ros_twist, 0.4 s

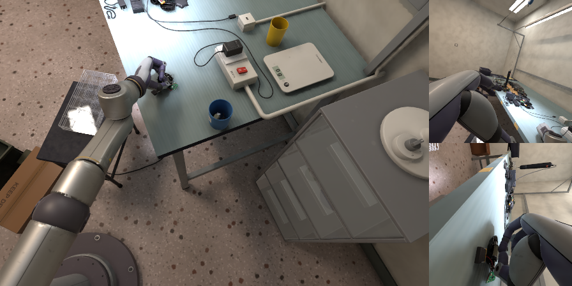R 870 -37 768, 62 -47 -63, 69 71 15, 0, tips 17 43 112, 23 55 113, 5 33 89, -11 29 79. L 427 120 1053, 80 -32 -52, -52 -79 -33, 106, tips 17 12 136, 28 -115 137, 5 -116 138, -18 -116 134. Camera 470 -388 1456, 36 13 -92, 48 -87 6

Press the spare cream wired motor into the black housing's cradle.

right_twist: {linear: {x: -0.057, y: -0.034, z: 0.107}, angular: {x: -0.01, y: 0.01, z: -0.11}}
right_gripper: {position: 0.030}
right_thumb: {thumb_x: -0.002, thumb_y: -0.078, thumb_z: 0.052}
right_index: {index_x: 0.005, index_y: 0.086, index_z: 0.050}
right_middle: {middle_x: 0.000, middle_y: 0.009, middle_z: 0.024}
right_ring: {ring_x: 0.000, ring_y: 0.005, ring_z: 0.025}
left_twist: {linear: {x: 0.000, y: 0.000, z: 0.000}, angular: {x: 0.00, y: 0.00, z: 0.00}}
left_gripper: {position: 0.106}
left_thumb: {thumb_x: 0.000, thumb_y: 0.000, thumb_z: 0.000}
left_index: {index_x: 0.000, index_y: 0.000, index_z: 0.000}
left_middle: {middle_x: 0.000, middle_y: 0.000, middle_z: 0.000}
left_ring: {ring_x: 0.000, ring_y: 0.000, ring_z: 0.000}
